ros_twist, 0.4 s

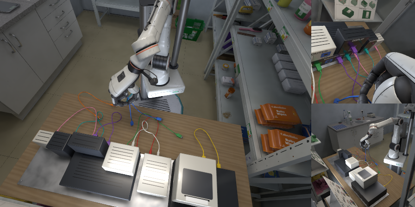R 437 -265 198, -1 15 -99, 11 -98 -15, 0, tips 24 56 155, 27 75 158, 10 63 91, -14 60 81, -31 59 74. Base. Camera 866 -269 810, -54 18 -82, 23 97 5

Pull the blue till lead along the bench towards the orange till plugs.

twist: {linear: {x: 0.000, y: 0.000, z: 0.000}, angular: {x: 0.00, y: 0.00, z: 0.00}}
gripper: {position: 0.000}
thumb: {thumb_x: 0.000, thumb_y: 0.000, thumb_z: 0.000}
index: {index_x: 0.000, index_y: 0.000, index_z: 0.000}
middle: {middle_x: 0.000, middle_y: 0.000, middle_z: 0.004}
ring: {ring_x: 0.000, ring_y: -0.002, ring_z: 0.004}
little: {little_x: 0.001, little_y: -0.002, little_z: 0.004}
cmd_vel: {linear: {x: 0.000, y: 0.000}, angular: {z: 0.000}}
